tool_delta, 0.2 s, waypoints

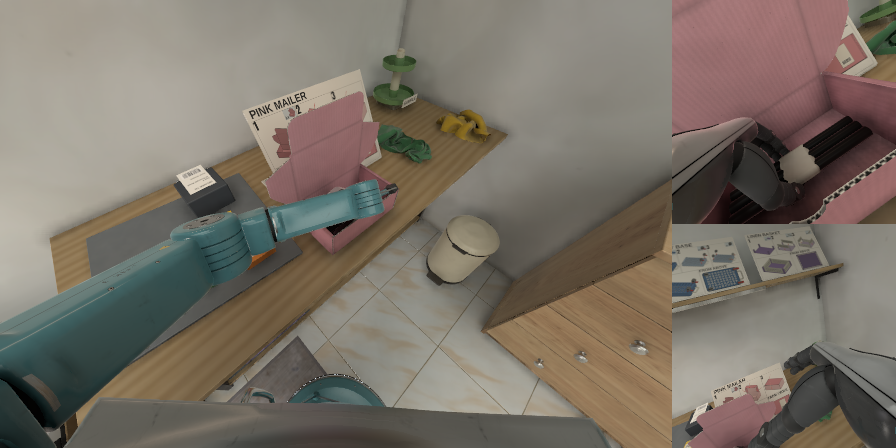R 355 -12 433, -82 57 -4, -5 0 100, 96, tips 15 -12 123, 21 106 124, 4 106 125. L 27 512 435, 15 97 17, 67 3 -74, 40, tips 15 -20 124, 21 -74 125, 4 -75 125. Base. Head 2 53. Camera 540, 0 79 61, 100 0 0

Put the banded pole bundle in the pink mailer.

R500500500t500500500i500500500m500500500 L498500509500500500485t501490498i500507499m500505500
